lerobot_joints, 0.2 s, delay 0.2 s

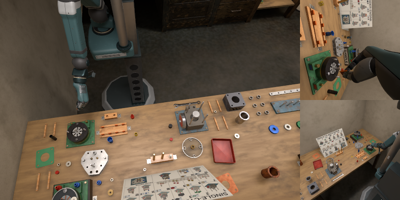R joints -75 26 130 -31 -48, 210 507 172, 54 29 -79, -37 93 8, 0, tips 16 39 124, 17 53 126, 6 45 63. Torso joints 674. Base. Camera -112 984 1014, -6 -49 -87, -99 13 -1
{"j1.pos": -75.1, "j2.pos": 26.1, "j3.pos": 130.4, "j4.pos": -30.9, "j5.pos": -48.3, "grip.pos": 0, "thumb_x.pos": 15.7, "thumb_y.pos": 38.9, "thumb_z.pos": 124.5, "index_x.pos": 17.4, "index_y.pos": 53.4, "index_z.pos": 125.7, "middle_x.pos": 6.2, "middle_y.pos": 44.6, "middle_z.pos": 62.7, "t1.pos": 674.2, "forward.pos": 0.0, "left.pos": 0.0, "turn_left.pos": 0.0}

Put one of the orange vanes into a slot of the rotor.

{"j1.pos": -75.2, "j2.pos": 26.1, "j3.pos": 130.3, "j4.pos": -30.8, "j5.pos": -48.3, "grip.pos": 0, "thumb_x.pos": 18.1, "thumb_y.pos": 51.8, "thumb_z.pos": 120.2, "index_x.pos": 18.5, "index_y.pos": 40.9, "index_z.pos": 120.3, "middle_x.pos": 6.2, "middle_y.pos": 44.6, "middle_z.pos": 62.5, "t1.pos": 674.2, "forward.pos": 120.2, "left.pos": 10.3, "turn_left.pos": 10.2}
